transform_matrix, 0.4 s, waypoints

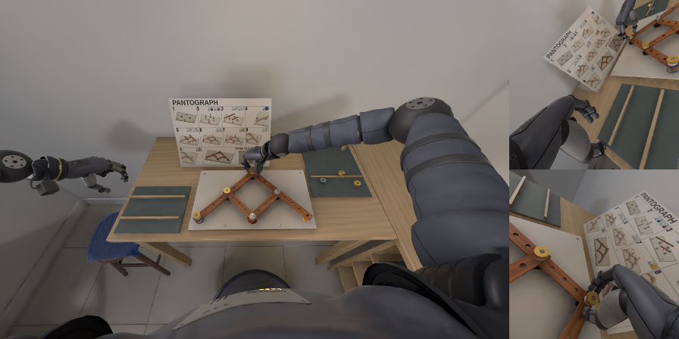R 552 -67 70, 0 0 -100, 70 71 -1, 30, tips 15 24 124, 24 69 125, 7 70 125, -10 40 66, -21 39 60. L 502 413 151, 0 0 -100, -74 68 0, 41, tips 15 -19 124, 24 -75 125, 6 -75 125, -10 -40 65, -21 -39 59. Base. Head -9 53. Camera 124 -11 641, 60 -9 -80, -15 -99 0
right matrix: -0.715 0.699 -0.004 0.552 0.699 0.715 -0.004 -0.067 0.000 -0.005 -1.000 0.070; gripper: 0.030; thumb: 0.015 0.024 0.124; index: 0.024 0.069 0.125; middle: 0.007 0.070 0.125; ring: -0.010 0.040 0.066; little: -0.021 0.039 0.060
left matrix: -0.675 -0.737 0.000 0.502 -0.737 0.675 -0.004 0.413 0.003 -0.003 -1.000 0.151; gripper: 0.041; thumb: 0.015 -0.019 0.124; index: 0.024 -0.075 0.125; middle: 0.006 -0.075 0.125; ring: -0.010 -0.040 0.065; little: -0.021 -0.039 0.059
base: 0.000 0.000 0.000
head: -0.149 0.921

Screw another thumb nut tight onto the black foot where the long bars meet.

right matrix: -0.929 0.371 -0.001 0.554 0.371 0.929 -0.004 -0.067 -0.001 -0.004 -1.000 0.071; thumb: 0.015 0.025 0.124; index: 0.024 0.068 0.125; middle: 0.007 0.069 0.125
left matrix: -0.675 -0.738 0.000 0.502 -0.738 0.675 -0.004 0.413 0.003 -0.003 -1.000 0.152
